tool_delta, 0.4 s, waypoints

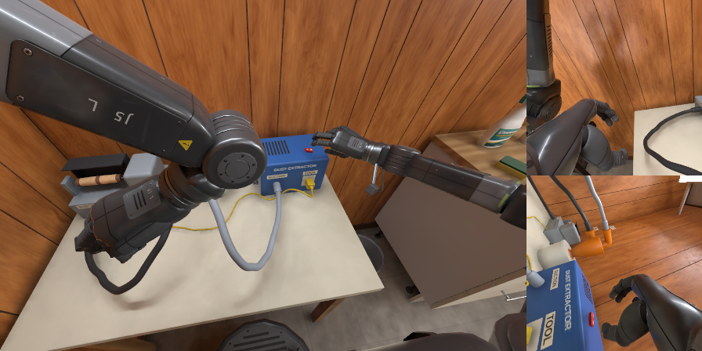R 192 414 530, -41 58 71, -79 -61 4, 45, tips 15 17 124, 24 77 125, 6 76 125, -10 40 66, -21 39 60. L -204 289 157, -40 91 9, 79 30 54, 50, tips 15 -14 124, 24 -79 125, 6 -80 125, -10 -40 66, -22 -39 60. Base. Head -9 46. Camera 1464, 0 72 69, 100 0 0

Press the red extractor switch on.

R484519525498516532501t500500500i500500500m500501500r500500499l500500500 L500500500500500499501t500500500i500500500m501499499r500500500l500500500 B500500500
